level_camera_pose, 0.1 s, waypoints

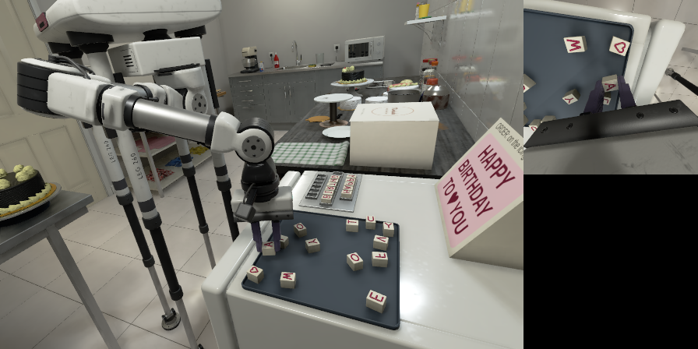R -31 366 449, -1 100 1, -100 -1 7, 25. Base. Camera 409, -5 42 91, 99 12 0
R492592362499600501400499507025 B500500500

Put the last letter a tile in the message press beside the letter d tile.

R495587367499600500400499495020
